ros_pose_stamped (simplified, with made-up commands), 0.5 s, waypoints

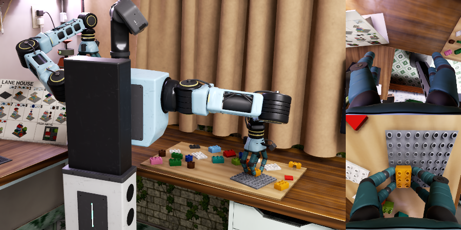R 356 -421 787, 0 0 -100, -90 44 0, 31, tips 19 -23 130, 19 24 130, -19 23 131, -19 -24 130. L 453 349 1105, 0 0 -100, 0 -100 0, 112, tips 19 66 131, 19 -66 131, -19 -66 131, -19 66 131. Base. Camera -1283 -651 1453, 91 31 -27, 33 -94 1
right_pose: {position: {x: 0.3559, y: -0.4210, z: 0.7867}, orientation: {x: 0.528, y: -0.849, z: 0.000, w: 0.002}}
right_gripper: {position: 0.0307}
right_thumb: {thumb_x: 0.0188, thumb_y: -0.0231, thumb_z: 0.1302}
right_index: {index_x: 0.0186, index_y: 0.0237, index_z: 0.1305}
right_middle: {middle_x: -0.0186, middle_y: 0.0232, middle_z: 0.1306}
right_ring: {ring_x: -0.0186, ring_y: -0.0236, ring_z: 0.1303}
left_pose: {position: {x: 0.4535, y: 0.3487, z: 1.1052}, orientation: {x: 1.000, y: 0.000, z: -0.002, w: 0.000}}
left_gripper: {position: 0.1117}
left_thumb: {thumb_x: 0.0186, thumb_y: 0.0661, thumb_z: 0.1311}
left_index: {index_x: 0.0186, index_y: -0.0661, index_z: 0.1310}
left_middle: {middle_x: -0.0186, middle_y: -0.0661, middle_z: 0.1310}
left_ring: {ring_x: -0.0186, ring_y: 0.0661, ring_z: 0.1310}
base: {forward: 0.0000, left: 0.0000, turn_left: 0.000}

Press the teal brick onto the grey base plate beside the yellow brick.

right_pose: {position: {x: 0.3978, y: -0.3550, z: 0.8239}, orientation: {x: 0.415, y: -0.910, z: 0.000, w: 0.002}}
right_gripper: {position: 0.0558}
right_thumb: {thumb_x: 0.0188, thumb_y: -0.0362, thumb_z: 0.1307}
right_index: {index_x: 0.0186, index_y: 0.0358, index_z: 0.1315}
right_middle: {middle_x: -0.0186, middle_y: 0.0355, middle_z: 0.1316}
right_ring: {ring_x: -0.0186, ring_y: -0.0352, ring_z: 0.1313}
left_pose: {position: {x: 0.4523, y: 0.3491, z: 1.1057}, orientation: {x: 1.000, y: 0.000, z: -0.001, w: 0.001}}
base: {forward: -0.0001, left: -0.0001, turn_left: 0.000}
